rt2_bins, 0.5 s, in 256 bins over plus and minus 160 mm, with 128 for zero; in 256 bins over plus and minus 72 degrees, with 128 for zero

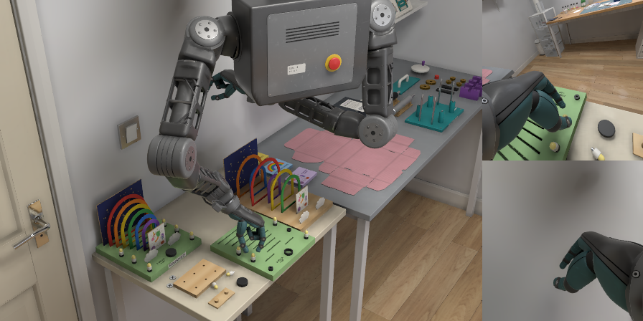R 377 131 403, 51 60 -61, 62 24 75, 11, tips 15 29 124, 15 65 126, 6 44 74, -10 40 66. L -56 163 74, -26 8 -96, 26 96 1, 9, tips 15 -29 125, 15 -65 125, 7 -42 72, -10 -40 66. Base. Camera -1454 685 1244, 82 -29 -50, -35 -94 -3

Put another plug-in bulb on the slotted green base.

0 128 128 128 128 128 128 225 128 128 128 128 128 128 128 128 128 128 128 128 114 154 131 136 131 63 231 128 128 128 128 128 128 127 127 129 128 128 128 128 128 128
